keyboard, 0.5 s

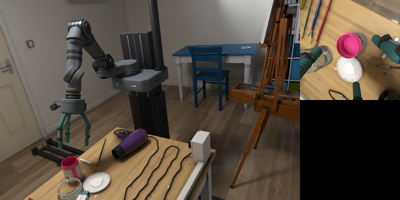R -411 513 803, -16 91 -38, -62 21 75, 110. Base. Camera 673, -5 40 92, 99 13 0

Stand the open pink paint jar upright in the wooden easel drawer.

> a10 f49 s21
